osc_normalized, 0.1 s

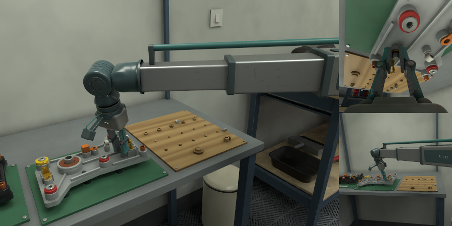R 664 -520 69, -20 -12 -97, 51 -86 0, 14. Base. Camera 916 139 464, -50 -78 -38, -84 55 -1

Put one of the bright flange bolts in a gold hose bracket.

[0.000, 0.000, 0.000, -0.003, 0.009, 0.000, 1.00, 0.000, 0.000, 0.000]
